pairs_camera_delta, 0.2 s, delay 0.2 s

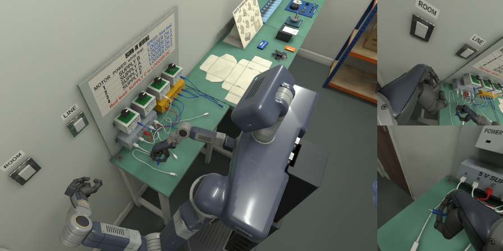R -159 193 1300, -12 89 43, -97 -19 12, 0, tips 18 35 106, 19 55 108, 7 43 64, -10 41 57, -21 40 52. L -346 195 893, 36 -35 86, 93 9 -35, 11, tips 17 -28 106, 17 -66 108, 7 -43 74, -10 -40 66, -21 -39 60. Base. Camera 1216, 2 -59 -81

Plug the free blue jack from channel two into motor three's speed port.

R: position x=+27 y=-71 z=-55 rotation rx=-3.1 ry=+13.0 rz=+10.9 grip=+1 thumb thumb_x=+0 thumb_y=+10 thumb_z=-4 index index_x=+2 index_y=-9 index_z=-5 middle middle_x=+0 middle_y=+0 middle_z=-1 ring ring_x=-1 ring_y=+1 ring_z=+0 little little_x=+0 little_y=+0 little_z=+0 | L: position x=+0 y=+0 z=+0 grip=+1 thumb thumb_x=+0 thumb_y=+0 thumb_z=+0 index index_x=+0 index_y=+0 index_z=+0 middle middle_x=+0 middle_y=+0 middle_z=+0 ring ring_x=+0 ring_y=+0 ring_z=+0 little little_x=+0 little_y=+0 little_z=+0
